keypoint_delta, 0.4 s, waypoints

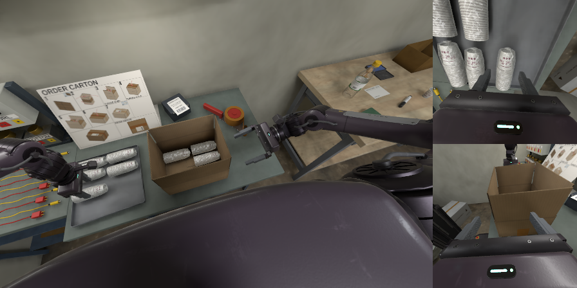R 100 525 281, -90 34 -27, -29 0 96, 110. L -523 634 159, -12 99 -5, 36 -1 -93, 62. Base. Head -17 60. Camera 715, 0 87 50, 100 0 0

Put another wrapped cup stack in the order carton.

R500500501500499499500500499 L503546502497500504499500496 B500500500
